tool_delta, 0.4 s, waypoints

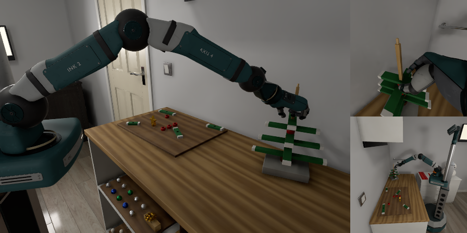R 391 281 717, 34 77 55, 87 -2 -50, 24, tips 15 19 124, 15 74 126, 6 43 74. Base. Camera 1322, -1 35 94, 100 4 0

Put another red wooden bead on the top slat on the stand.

R498464482501500499499t500500500i500501500m500500500 B500500500
